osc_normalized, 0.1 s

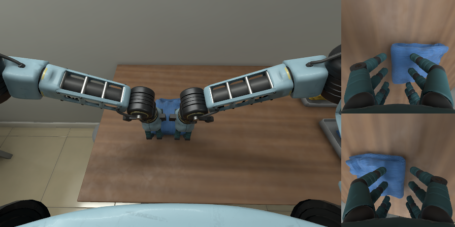R 402 -39 66, 20 9 -98, -98 2 -20, 47, tips 19 -32 131, 19 32 131, -19 31 131, -19 -31 131. L 404 53 67, 19 -10 -98, 98 -1 20, 47, tips 18 32 131, 19 -31 131, -19 -31 131, -19 31 131. Base. Head 0 57. Camera 124 0 604, 54 0 -84, 0 -100 0

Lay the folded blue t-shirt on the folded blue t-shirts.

[0.000, 0.000, -0.022, 0.000, 0.002, -0.014, 0.16, 0.000, 0.000, 0.000, 0.000, 0.000, 0.000, 0.000, 0.000, 0.000, 0.000, 0.000, 0.000, 0.006, 0.001, -0.022, 0.000, 0.000, 0.000, 0.17, 0.000, 0.000, 0.000, 0.000, 0.000, 0.000, 0.000, 0.000, 0.000, 0.000, 0.000, 0.000, 0.000, 0.000, 0.000, 0.000, 0.000]
